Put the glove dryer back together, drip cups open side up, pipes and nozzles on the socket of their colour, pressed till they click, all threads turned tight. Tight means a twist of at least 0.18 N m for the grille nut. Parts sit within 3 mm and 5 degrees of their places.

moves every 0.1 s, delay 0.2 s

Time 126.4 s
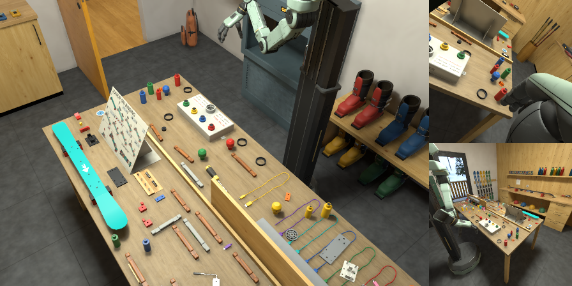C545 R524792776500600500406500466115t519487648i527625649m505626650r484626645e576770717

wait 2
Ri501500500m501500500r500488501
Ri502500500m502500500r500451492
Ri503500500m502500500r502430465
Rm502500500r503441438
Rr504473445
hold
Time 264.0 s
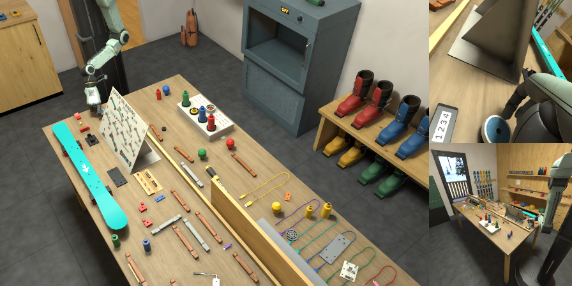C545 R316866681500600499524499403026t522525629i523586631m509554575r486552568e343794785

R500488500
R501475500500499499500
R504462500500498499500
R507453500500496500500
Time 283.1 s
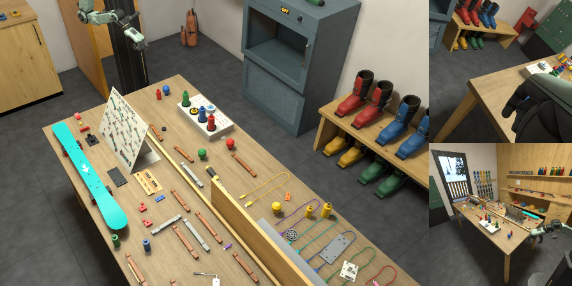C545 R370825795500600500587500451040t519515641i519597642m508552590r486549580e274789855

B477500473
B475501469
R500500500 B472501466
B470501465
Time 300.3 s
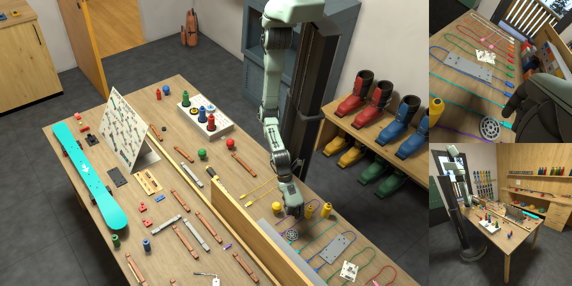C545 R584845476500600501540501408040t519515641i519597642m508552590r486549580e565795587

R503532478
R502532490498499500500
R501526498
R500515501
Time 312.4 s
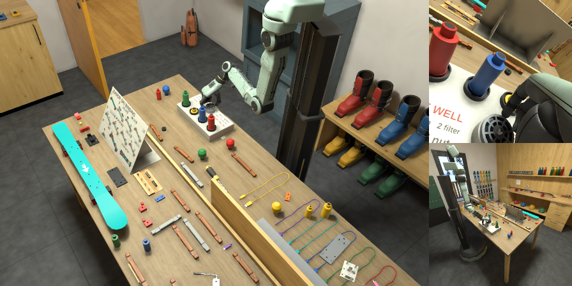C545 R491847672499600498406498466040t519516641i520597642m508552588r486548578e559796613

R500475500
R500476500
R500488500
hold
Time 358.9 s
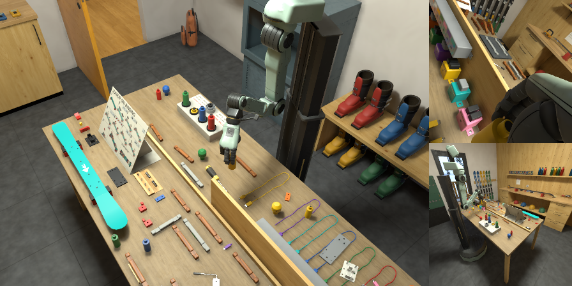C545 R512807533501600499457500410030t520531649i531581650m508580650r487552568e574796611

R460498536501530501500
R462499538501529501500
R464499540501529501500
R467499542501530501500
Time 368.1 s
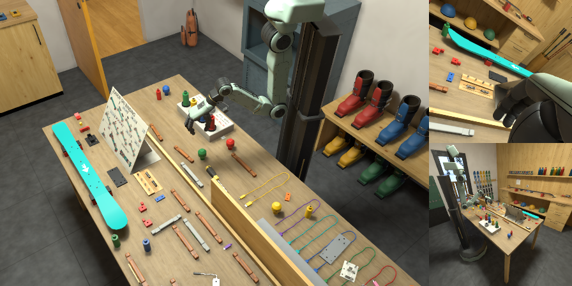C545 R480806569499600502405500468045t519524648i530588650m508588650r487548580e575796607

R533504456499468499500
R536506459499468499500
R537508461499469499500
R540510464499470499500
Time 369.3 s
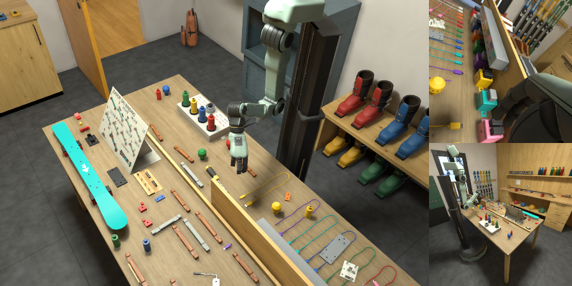C545 R532817522499600501514501401045t519524648i530588650m508588650r487548580e571796612

R548514479500471499500
R549514479500471498500
R549514480500471498500
R549514481499471499500
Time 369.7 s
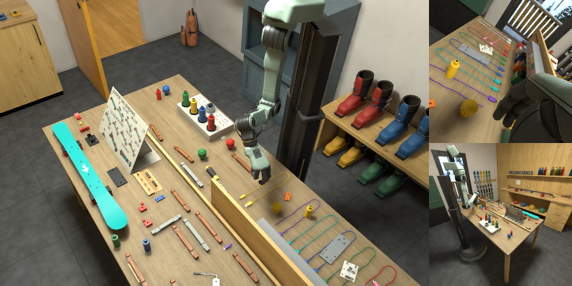C545 R553823512499600501555501417045t519524648i530588650m508588650r487548580e566796606

R550514481499471499500
R550514482500471498500
R550514482500471498500
R550514482500472498500
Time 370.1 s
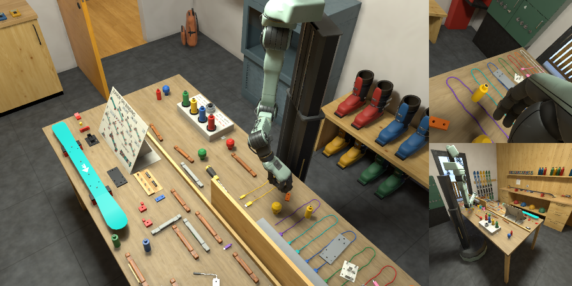C545 R575829503499600500586501449045t519524648i530588650m508588650r487548580e563796593

R550515483500472499500
R549516483500472499500
R544517484500474499500
R530519490500483499500
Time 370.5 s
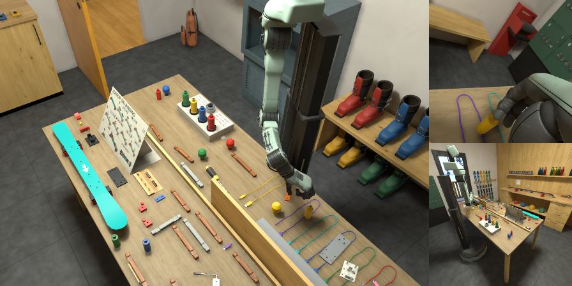C545 R597836495499600500600501491045t519524648i530588650m508588650r487548580e565793575

R515520495500492499500
R505513499500497499500
hold
R500500501499500499500
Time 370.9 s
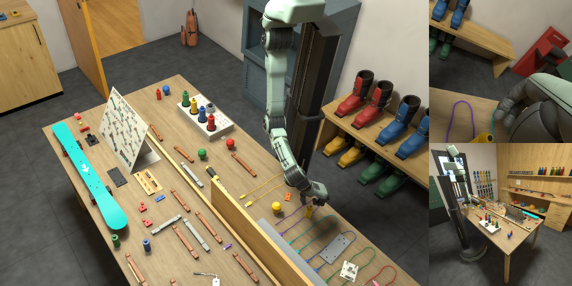C545 R608844491499600501599501514045t519524648i530588650m508588650r487548580e568790567

hold
hold
hold
R500507499
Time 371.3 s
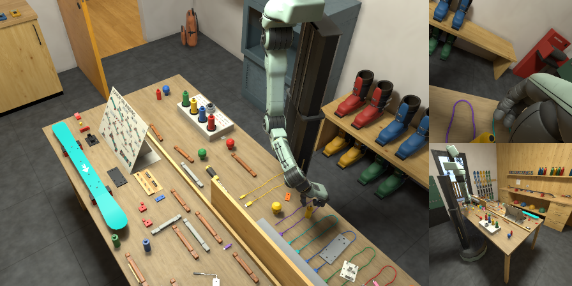C545 R608844491500600500599500514045t519524648i530588650m508588650r487548580e568790567

R500514499t500501500i500498500m500498500
R501519500t500505500i500494500m500495500
R501522500
R501520500t500504500i500494500m500495500
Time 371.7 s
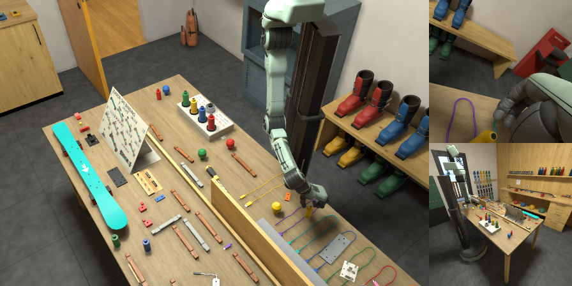C545 R608848491500600500599500514044t519524648i530587650m508587650r487548580e568790567

R500515499t500503500i500494500m500495500
R500509500t500503500i500494500m500495500
Rt500504500i500494500m500495500
Rt500504500i500494500m500495500
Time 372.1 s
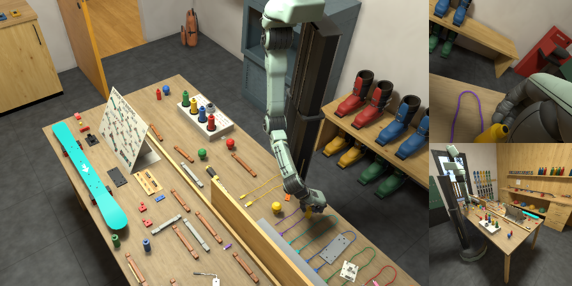C545 R608856491500600500599500514031t519530649i530579650m508581650r487548580e569790566

Rt500501500i500497500m500495500
Rt500499500i500499499m500495500
Rm500495500
Rt501503500i500497500m501500500
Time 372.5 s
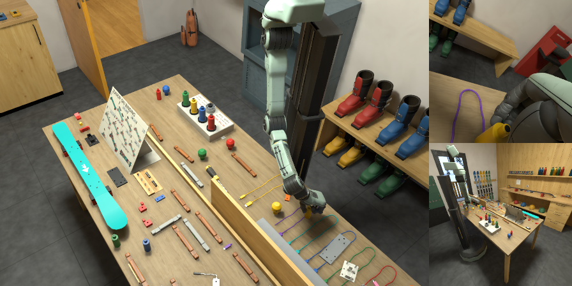C545 R608856491500600500599500514025t519531649i531575651m508575650r487548580e569790566

Rt501509499i500495500m500499499r500500499
Rt501512498i499494499m500498498r500500496
Rm500496498
Rt501511497i499492497m500495498r500500496
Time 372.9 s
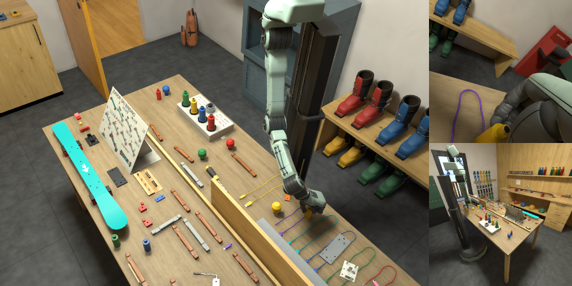C545 R608856491500600500599500514023t519532649i531574651m508574650r487548579e569790566

Ri499492498r500500497
R500498500t501511498r500500497
R500489500r500501497
R499477500
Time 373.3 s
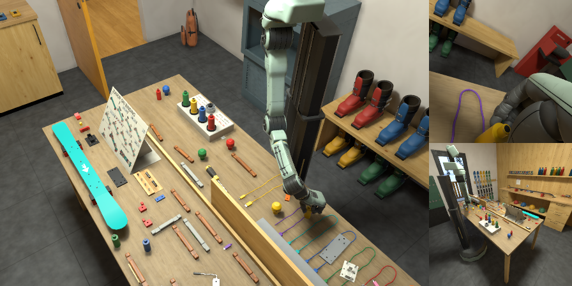C545 R608856491500600500599500514022t519532649i531573650m508573650r487548574e569790567

R497464501500501500500r500501497
R495455502501503500500
R490451503501505500500t502514497m500495499r500501497
R484451504500507500500t502515496i498492497m499494498
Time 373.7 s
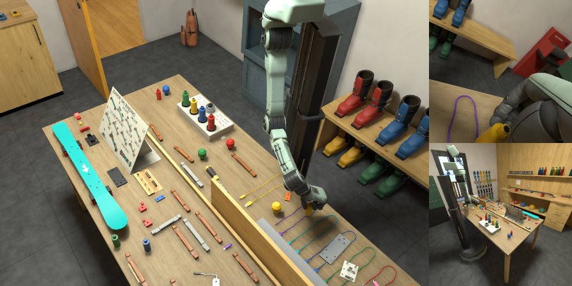C545 R607844491500600499599500512022t519532649i531573651m508573650r487549570e568790568

R477455506501510500500i498491497r500501498
R470459508501514500500r500502499
R463465510501517500500m500494498
R458472511501519500500
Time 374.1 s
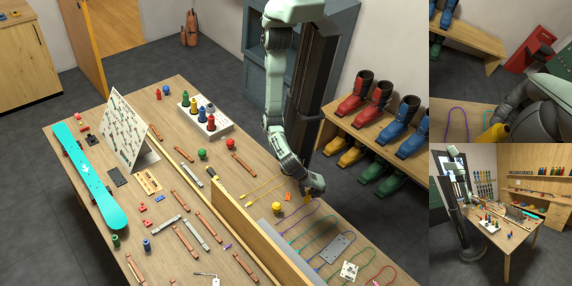C545 R599823493500600499600500499021t519532649i531573651m508573650r487551568e565792572

R453479512501521500500
R451486513501522501500
R450491513501523501500
R449495513501524501500
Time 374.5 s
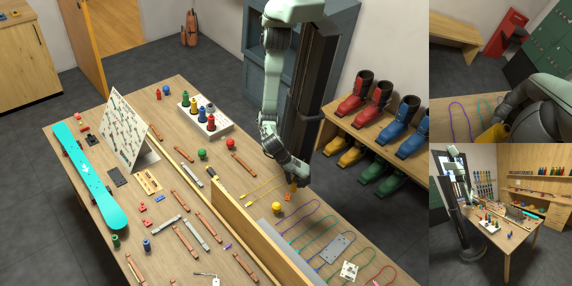C545 R577811499501600499594499465021t519532649i531573651m508572650r487552567e560794580

R448498514501524501500
R448499514500524501500
R448499513500524501500
R449499513501524501500
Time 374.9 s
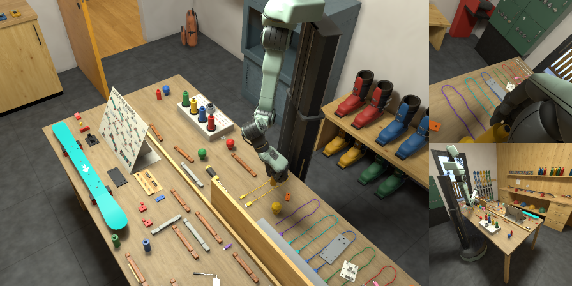C545 R555809505501600499575499434021t519532649i531573651m508572650r487552567e558795590

R449499514501524501500
R448499515500524501500
R449499516500524501500
R450499519501526501500
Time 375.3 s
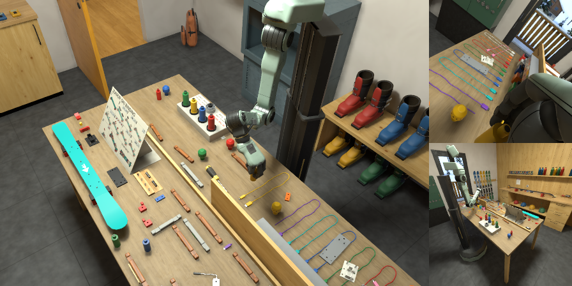C545 R535808511501600499550499413021t519532649i531573651m508572650r487552567e558796595

R451498522501527501500
R453498524501527501500
R454499527501528501500
R456499530501528501500
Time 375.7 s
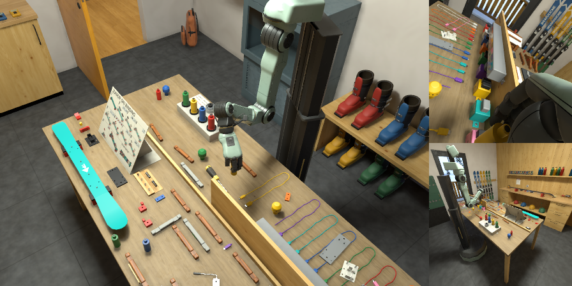C545 R513807520501600499512499401021t519532649i531573651m508572650r487552567e558796598

R458498533501529501500
R460498536501530501500
R463499539501530502500
R466499542501529502500
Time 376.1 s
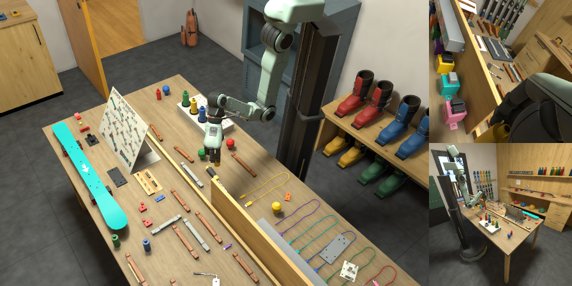C545 R494806534501600499469500405021t519532649i531573651m508572650r487552567e561796601

R470498544501529501500
R473498545501529501500
R476498548501529501500
R480499550501529500500
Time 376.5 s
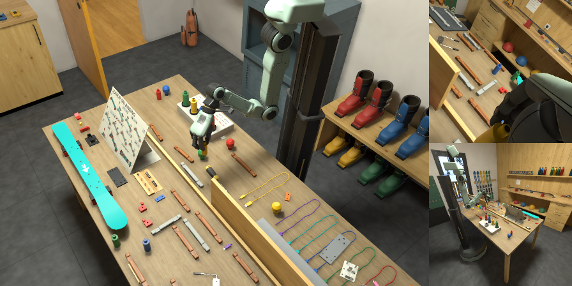C545 R480805553500600499431500428021t519532649i531573651m508572650r487552567e565796603

R483499551501528500500
R485499551501528501500
R489498552502527501500
R492498553502526500500
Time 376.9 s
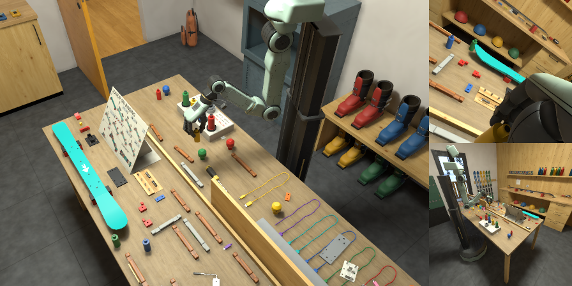C545 R472804575500600498407500464021t519532649i531573651m508572650r487552567e568796603

R494499553501525500500
R495499553501524500500
R496499553502524500500
R497499554502525500500
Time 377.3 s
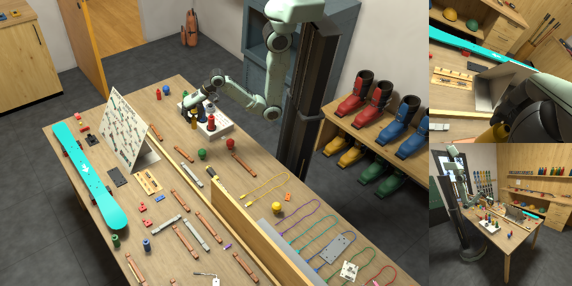C545 R469804598500600498400500502021t519532649i531573651m508572650r487552567e569796603

R497499554501524500500
R497499553501524500500
R497499554501524499500
R497498554502524499500
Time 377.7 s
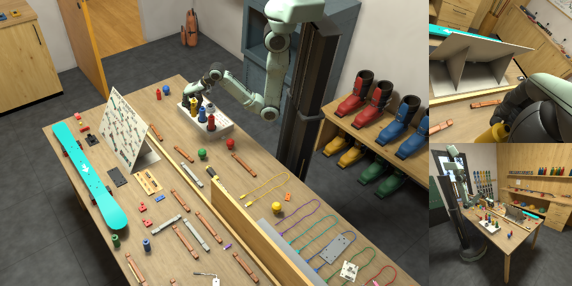C545 R468803625499600499409500542021t519532649i531573651m508572650r487552567e565796603

R496498554502525500500t503515497i498490497m500495498
R497499553501525500500
R497500553501524499500
R497502552502523499500
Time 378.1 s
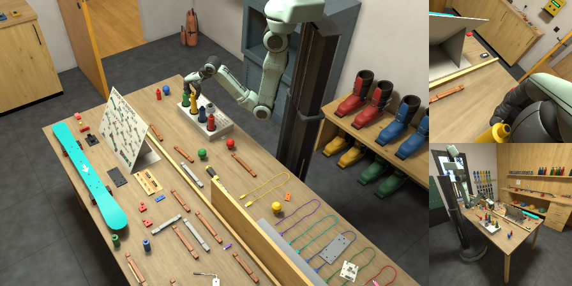C545 R467802648500600499431501572021t520532649i531574651m508572650r487552567e556796606

R497513542502519500500
R498525529501513500500
R500528516501507500500
R501525506
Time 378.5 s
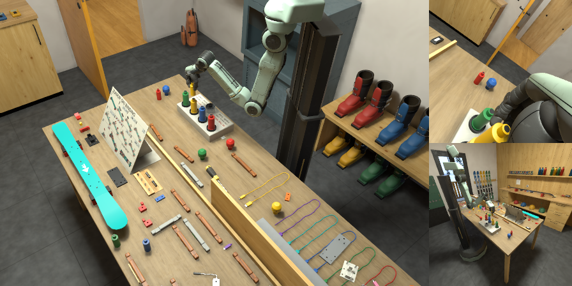C545 R466806665500600499452501588021t520532649i531574651m508572650r487552567e550795610

R500515500
R499505500
hold
hold
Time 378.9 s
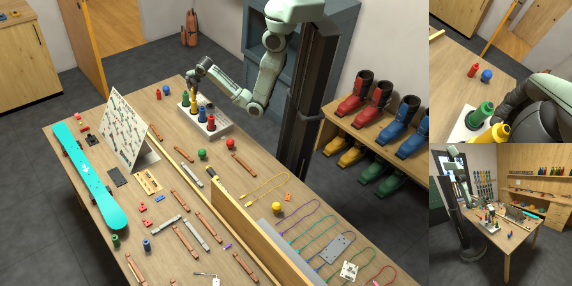C545 R466814668500600500456500590021t520532649i531574651m508572650r487552567e552795609

hold
hold
Rt503525493i498484495m499490496r500499501
R500502501t505539485i497478491m499484492
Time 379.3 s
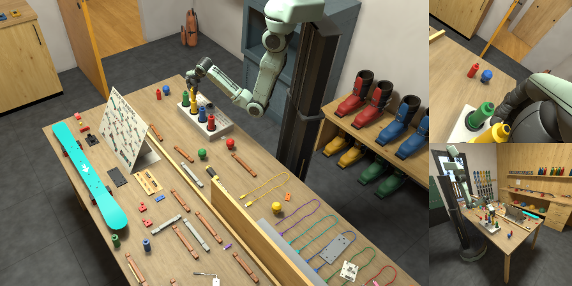C545 R466814668500600500456500590021t520532649i531574651m508572650r487552567e552795609

R500506501t505544481i496475489m499481490
R501510500t506545481i495474489m499481491
R501507500t506544481r500500499
hold
